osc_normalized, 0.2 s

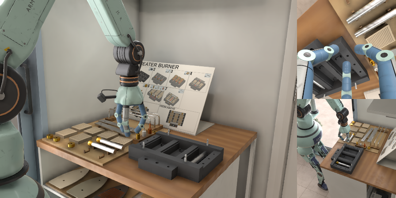R 396 -13 94, 0 0 -100, 88 47 0, 34, tips 0 -25 147, 22 13 147, -22 13 147. Base. Camera -246 -577 405, 77 59 -24, 61 -79 2

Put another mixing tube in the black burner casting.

[-0.102, 0.258, -0.002, -0.003, -0.011, -0.360, 0.52, 0.000, 0.000, 0.000, 0.000, 0.000, 0.000, 0.000, 0.000, 0.000, 0.000, 0.000, 0.000]
